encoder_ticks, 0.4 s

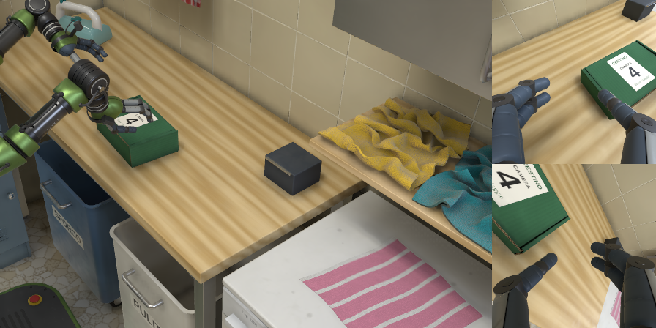R joints -8 -16 132 14 -99 30, 473 -154 172, 79 0 -62, 56 -42 71, 46, tips 0 -32 146, 12 31 147, -12 31 147. L joints 21 -4 114 62 -109 34, 518 199 178, 68 -40 -61, -57 -81 -11, 66, tips 0 43 146, 12 -41 146, -12 -41 146. Torso joints 752. Base. Camera -130 -1442 1102, 48 64 -60, 81 -58 3
1957,1868,3552,2207,917,2387,46,0,-32,146,12,31,147,-12,31,147,2288,2005,3350,2749,802,2438,66,0,43,146,12,-41,146,-12,-41,146,752,0,0,2048

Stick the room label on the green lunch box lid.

1955,1867,3551,2205,920,2389,46,0,-33,146,12,31,147,-12,31,147,2288,2004,3351,2749,802,2438,66,0,42,146,12,-40,146,-12,-41,146,752,0,0,2048
